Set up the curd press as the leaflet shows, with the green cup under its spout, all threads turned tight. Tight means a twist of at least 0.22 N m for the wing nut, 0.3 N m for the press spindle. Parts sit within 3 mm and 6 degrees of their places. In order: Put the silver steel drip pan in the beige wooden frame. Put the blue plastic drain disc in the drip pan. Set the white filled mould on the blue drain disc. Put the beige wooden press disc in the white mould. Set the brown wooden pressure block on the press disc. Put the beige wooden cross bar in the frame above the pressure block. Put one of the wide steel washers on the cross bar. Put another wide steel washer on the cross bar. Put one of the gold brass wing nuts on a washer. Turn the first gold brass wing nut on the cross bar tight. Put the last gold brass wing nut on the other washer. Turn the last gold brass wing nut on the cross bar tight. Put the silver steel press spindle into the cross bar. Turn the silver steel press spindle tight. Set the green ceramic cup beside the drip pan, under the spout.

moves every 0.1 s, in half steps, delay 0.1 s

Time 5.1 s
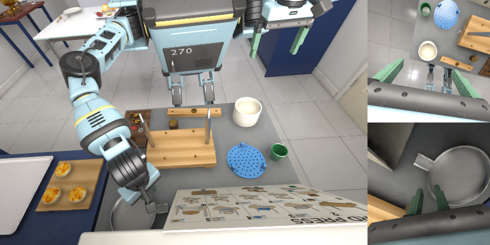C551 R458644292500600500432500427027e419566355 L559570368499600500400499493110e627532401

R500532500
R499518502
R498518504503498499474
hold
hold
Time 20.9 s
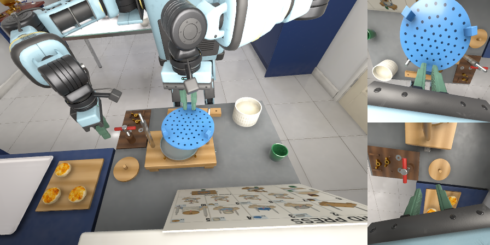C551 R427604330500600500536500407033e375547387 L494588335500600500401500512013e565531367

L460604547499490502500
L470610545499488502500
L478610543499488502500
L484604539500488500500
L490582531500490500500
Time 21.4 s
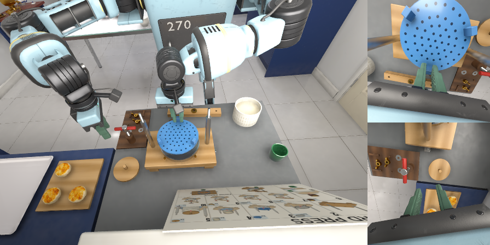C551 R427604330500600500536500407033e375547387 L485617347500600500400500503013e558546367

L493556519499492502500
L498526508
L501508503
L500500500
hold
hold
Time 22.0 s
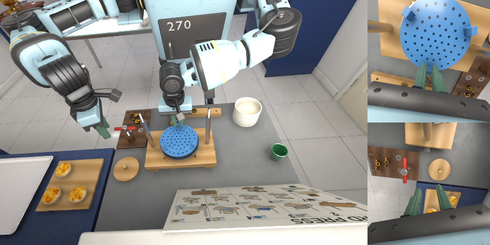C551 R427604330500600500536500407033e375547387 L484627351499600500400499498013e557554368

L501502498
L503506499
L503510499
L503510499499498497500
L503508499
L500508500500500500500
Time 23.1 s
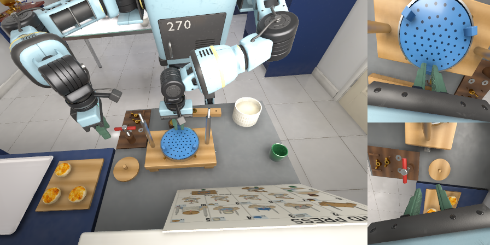C551 R427604330500600500536500407033e375547387 L484632350500600500400500497013e556556369

L500508500500500500512
L500506500
hold
hold
hold
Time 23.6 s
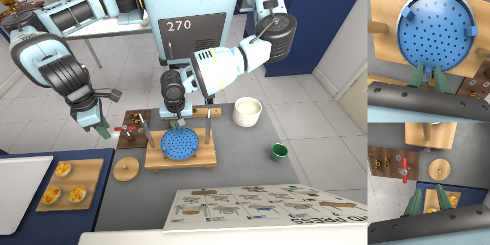C551 R427604330500600500536500407033e375547387 L484634350500600500400500497025e556557369

hold
L502476501
L506454505500496500500
L521454516500486500500
L542470533500476500500
L576484540500468500500
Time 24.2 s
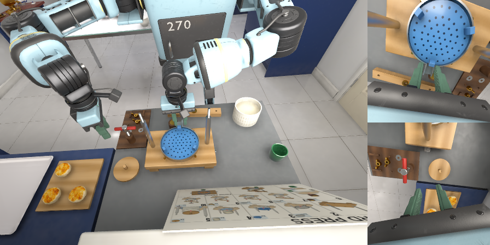C551 R427604330500600500536500407033e375547387 L487626353500600500400500490025e559553368

L605496540501462498500
L623504534501460498500e618488518
L629506527500460500500e621488528
L628508523500456500500
L628512525503454499500
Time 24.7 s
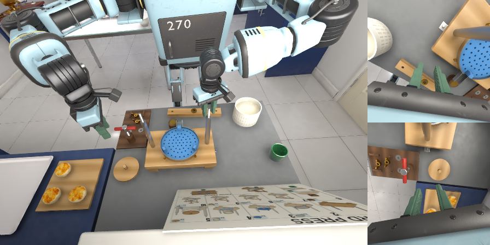C551 R427604330500600500536500407033e376547387 L517625362500600499410499455025e588550371

L626510519503454499500
L621508515501454498500
L596506512501462498500
L565504506500474500500
L531502504500488500500e524492520
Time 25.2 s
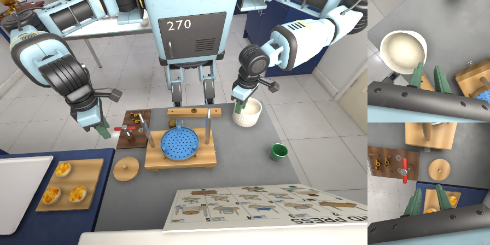C551 R428604330500600500536500407033e375547387 L548627367500600500435500424025e617550387

hold
hold
hold
L501516498
L499532497
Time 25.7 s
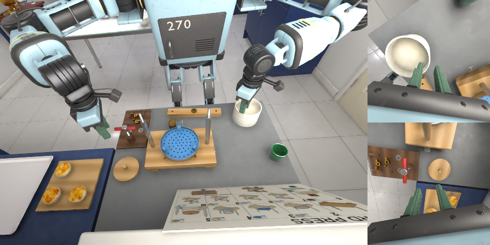C551 R427604330500600500536500407033e375547387 L550628367500600500437500422025e620549390

L498542499
L498542499
L500530500500500500500
L500512500
L500502500
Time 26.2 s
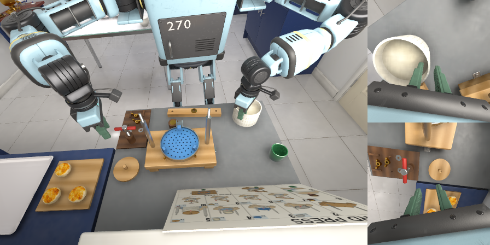C551 R427605330500600500536500407033e375547387 L550637367500600500437500422025e618554389

hold
L500500500500500500475
hold
hold
hold
hold
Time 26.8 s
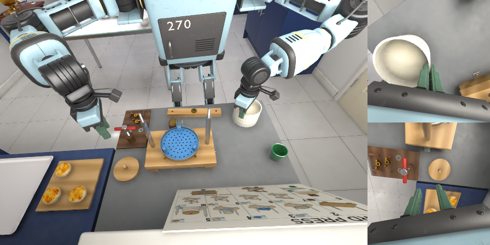C551 R427604330500600500536500407033e375547387 L550637367500600500437500422004e618554389

hold
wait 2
L496478498500496500500
L489454495500490500500
L469432486501472498500
L448422478504454497500e462468462
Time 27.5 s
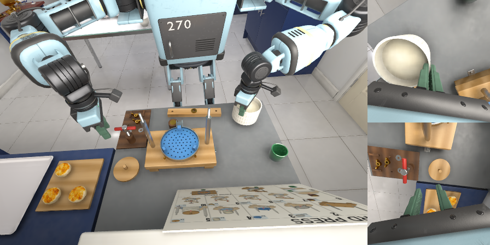C551 R428604330499600500536500407033e376547387 L548631366500600499442499418004e618553389

L433422468501440498500e448470456
L428428464501434498500e440476454
L424436464501432498500e435478456
L422442463500432500500e429480458
L416446463500438500500e423480462
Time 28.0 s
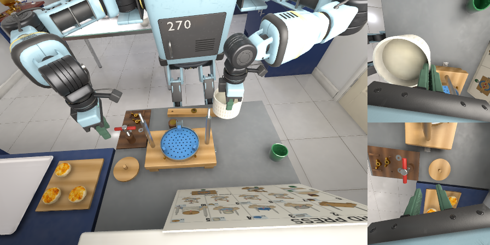C551 R427605330499600500536500407033e375547387 L531614358500600501491501400004e604546378

L412458467503446499500e413486464
L406466465500452500500e409488468
L408480461502456501500e406494474
L413490450502462501500
L422498437502468501500
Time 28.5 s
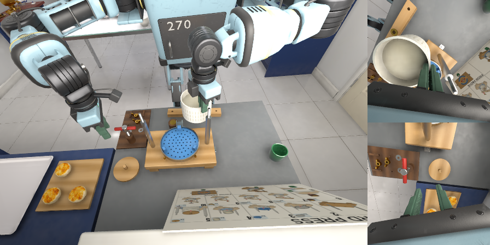C551 R427605330499600500536500407033e376547387 L505604346500600500545500411004e581543369

L440516425501474503500
L461528420501476503500
L481534432499482502500
L495528454499488502500
L502516477501494503500
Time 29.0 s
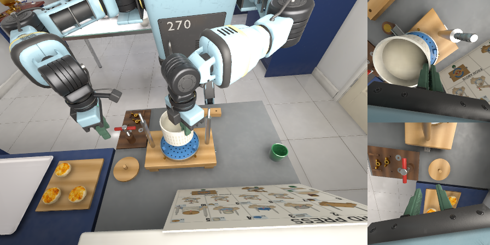C551 R427605330499600500536500407033e376547387 L493610328500600500564500423004e559546367

L504504491502498501500
L503498499
hold
L500498500501500503500
L500504500
L502512501
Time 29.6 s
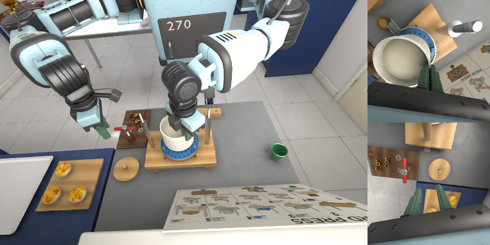C551 R427604330500600500536500407033e375547387 L493612326500600500566500425004e557548367

L502520501
L500526500
L500524500
L499518502
L499510502
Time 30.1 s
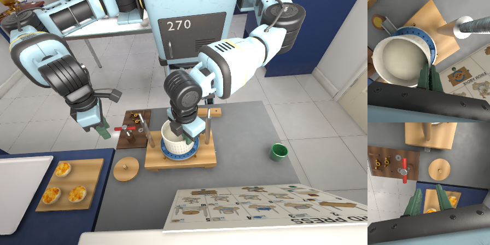C551 R427605330500600500536500407033e375547387 L493618325500600500566500425004e557551368

L499504502
hold
hold
L500496500
hold
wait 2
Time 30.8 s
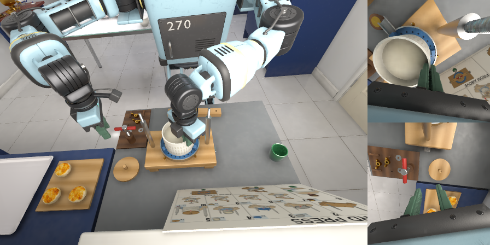C551 R427605330500600500536500407033e375547387 L493620325500600500566500425004e556552368

L500500500500500500514
hold
hold
hold
hold
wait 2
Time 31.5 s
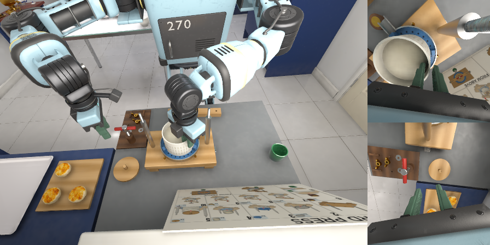C551 R427605330500600500536500407033e375547387 L493620325500600500566500425018e556552368

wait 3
R498520490500502500500 L502480501
R494544480 L505456498500502500500
R496574467500504500500 L521444483500510500500
R500594458500506500500 L544444468500522500540
R507604461 L575452453500540500540
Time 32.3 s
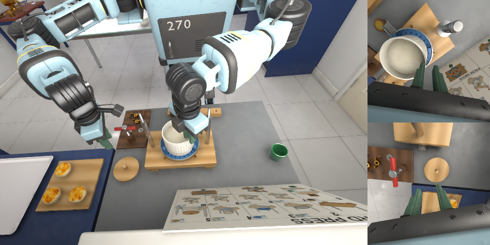C551 R427616325500600500534500406033e378551385 L496611323500600500561500421018e558548367

R515602467498500499500 L601462450500556500540
R518580480498496499500 L617476467500566500540
R516554490498494499500 L623484487500574500500
R509526495 L626494509500580500500
R503510499499498502500 L625502521500580500500
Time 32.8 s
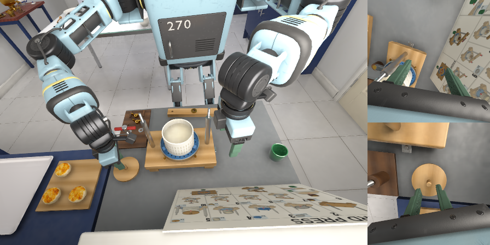C551 R430638318500600500535500406033e387561379 L526603315500600500507500400078e578543368

R500500500 L624506527500580500500
L625508530500580500500
L623508529502580501500
L615508528503576499500
L589506522501560498500
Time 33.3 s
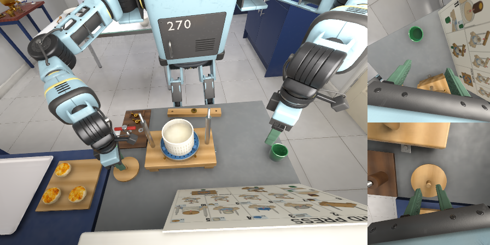C551 R430638318499600500536500407033e388562379 L560604323500600500437500423078e608543380

L561504516500540500500
L530500507500520500500
L508500502
hold
L500500500500500500500
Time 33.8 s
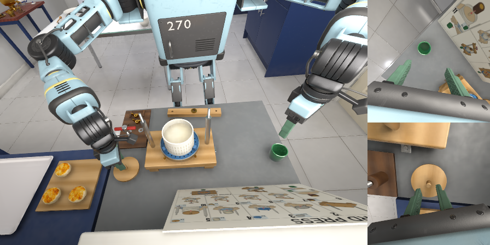C551 R430638318499600500536500407033e388562379 L571605326500600500419500442078e618543387

hold
R500502500
R500516500
R500530500
R500540500
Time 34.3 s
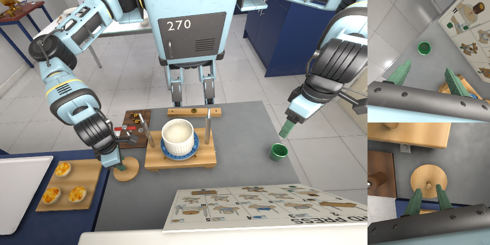C551 R430640318499600500536500407033e388562379 L571605326500600500419500442078e618543387

R500540500
R499528502
R500512500
hold
hold
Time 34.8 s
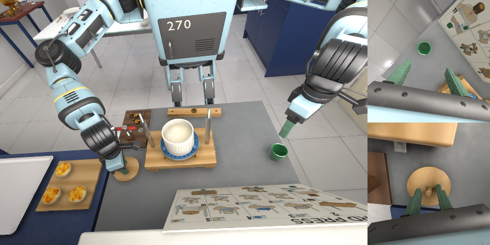C551 R430647318499600500536500407033e390566379 L571605326500600500419500442078e618543387

R500500500501500498467
hold
hold
hold
hold
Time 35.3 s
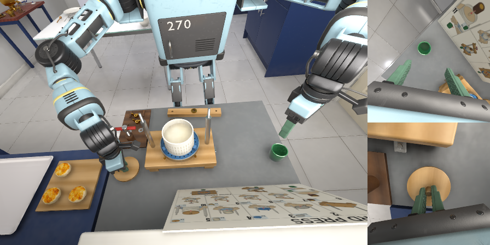C551 R430647318500600500536500407013e390566379 L571605326500600500419500442078e618543387

hold
R501476498
R504450495500498500500
R519422487497492501500e497460488
R535406481499484502500
R553398481500476500500
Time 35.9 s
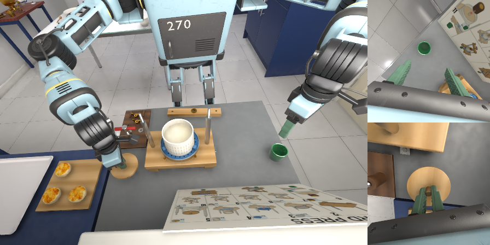C551 R432638317500600499538499408013e389562378 L571605326500600500419500442078e618543387

R566402487501472498500
R577406492500472500500
R583416497500478500500
R595428505
R601442516
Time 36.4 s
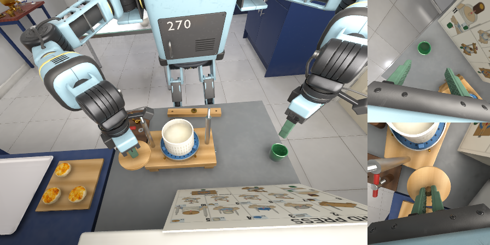C551 R453610314500600499559499419013e397551370 L571605326500600500419500442078e618543387

R601464534500504500500
R595486551500506500500
R582508570500500500500
R567520578500494500500
R547522569500486500500e512508497
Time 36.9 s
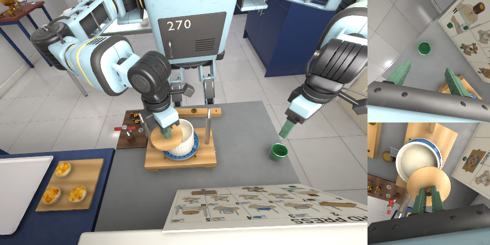C551 R478605327500600499559499419013e410549364 L571605326500600500419500442078e618543387

R528518549500482500500
R511510523500488500500
R503504508
hold
hold
hold
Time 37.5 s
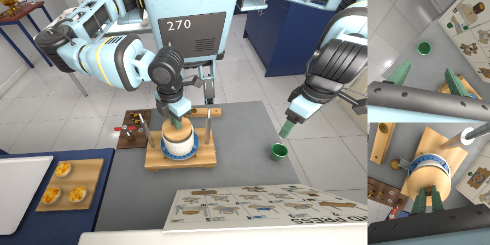C551 R484608336500600499566499425013e412551364 L571605326500600500419500442078e618543387

R501504498
R501508498503500499500
R500510500
R500510500
R500510500
R500510500
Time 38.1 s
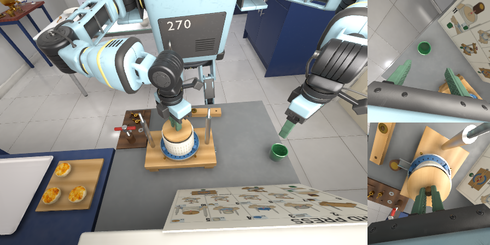C551 R484610336500600500566500425013e412552364 L571605326500600500419500442078e618543387

R500510500
R500510500
R499510502
R499510502
R500510500
